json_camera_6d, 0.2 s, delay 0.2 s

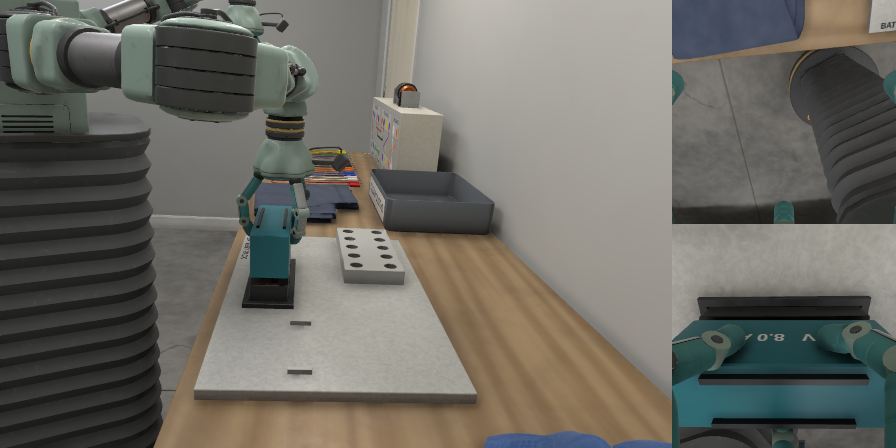R -88 8 839, -6 95 30, -46 24 -86, 67, tips 0 -39 146, 33 16 145, -43 24 146. L -214 -336 1172, -6 95 30, 47 30 -83, 142, tips 0 82 147, 71 -41 147, -71 -41 147. Base. Camera 379, 6 -95 -30
{"right": {"position": [-0.088, 0.008, 0.839], "rotation": [0.888, 0.191, -0.419, -0.456, 0.245, -0.855], "gripper": 0.067, "thumb": [0.000, -0.039, 0.146], "index": [0.033, 0.016, 0.145], "middle": [-0.043, 0.024, 0.146]}, "left": {"position": [-0.214, -0.336, 1.172], "rotation": [0.883, -0.089, 0.461, 0.466, 0.295, -0.834], "gripper": 0.142, "thumb": [0.000, 0.082, 0.147], "index": [0.071, -0.041, 0.147], "middle": [-0.071, -0.041, 0.147]}, "base": [0.000, 0.000, 0.000]}

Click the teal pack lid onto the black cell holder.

{"right": {"position": [-0.089, 0.017, 0.841], "rotation": [0.888, 0.192, -0.419, -0.457, 0.245, -0.855], "gripper": 0.052, "thumb": [0.000, -0.031, 0.144], "index": [0.022, 0.018, 0.143], "middle": [-0.024, 0.011, 0.143]}, "left": {"position": [-0.214, -0.336, 1.172], "rotation": [0.883, -0.089, 0.461, 0.466, 0.295, -0.834], "gripper": 0.142, "thumb": [0.000, 0.082, 0.147], "index": [0.071, -0.041, 0.147], "middle": [-0.071, -0.041, 0.147]}, "base": [0.000, 0.000, 0.000]}
